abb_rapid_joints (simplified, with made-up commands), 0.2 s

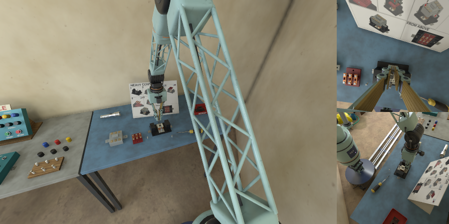R joints 0 39 105 0 36 1, 785 -2 94, 0 0 -100, -2 -100 0, 12. Torso joints 143. Base. Head -20 38. Camera 61 180 725, 74 -27 -61, -34 -94 0
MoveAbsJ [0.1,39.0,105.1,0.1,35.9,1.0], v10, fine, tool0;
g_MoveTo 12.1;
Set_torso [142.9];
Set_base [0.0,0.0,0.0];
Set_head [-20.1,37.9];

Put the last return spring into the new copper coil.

MoveAbsJ [0.1,40.0,105.5,0.1,34.6,1.1], v80, fine, tool0;
g_MoveTo 0.4;
